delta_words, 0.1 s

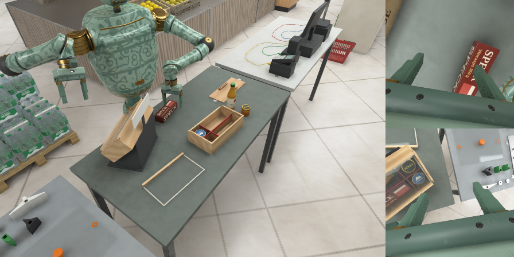R -487 605 846, 12 86 -49, -59 -34 -74, 80. L -130 896 1182, 2 98 -19, -94 9 33, 90. Base. Camera 1020, -1 68 74, 100 2 0

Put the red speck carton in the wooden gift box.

R right 0 L left 36 down 3 away 40 tipaway 7 cw 4 tipleft 1 B500500500
